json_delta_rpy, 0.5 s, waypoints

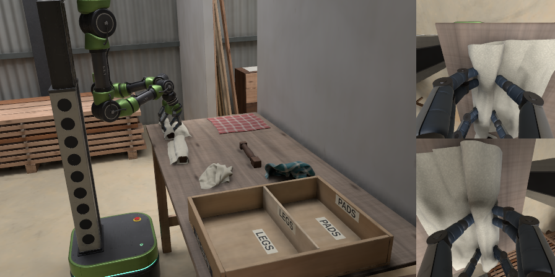R 370 -36 27, -27 11 -96, -96 1 28, 28, tips 0 -26 145, 12 19 147, -12 19 147. L 374 76 27, -28 -9 -96, 96 -7 -28, 27, tips 0 25 145, 12 -20 148, -12 -18 147. Base. Camera 104 -1969 685, 23 91 -35, 97 -26 -4

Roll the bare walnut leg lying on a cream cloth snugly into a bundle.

{"right": {"position": {"x": -7.3, "y": 0.4, "z": 2.7}, "rotation": {"roll": 0.0, "pitch": -14.1, "yaw": -1.6}, "grip": 0.10, "thumb": {"thumb_x": 0.0, "thumb_y": 15.5, "thumb_z": -4.8}, "index": {"index_x": 0.0, "index_y": -11.7, "index_z": -3.8}, "middle": {"middle_x": 0.0, "middle_y": -13.8, "middle_z": -4.9}}, "left": {"position": {"x": -7.6, "y": 0.1, "z": 2.6}, "rotation": {"roll": -1.0, "pitch": -14.2, "yaw": 1.6}, "grip": 0.09, "thumb": {"thumb_x": 0.0, "thumb_y": -17.1, "thumb_z": -5.7}, "index": {"index_x": 0.0, "index_y": 14.5, "index_z": -5.6}, "middle": {"middle_x": 0.0, "middle_y": 14.3, "middle_z": -5.3}}, "base": {"forward": 0.2, "left": 0.0, "turn_left": 0.0}}
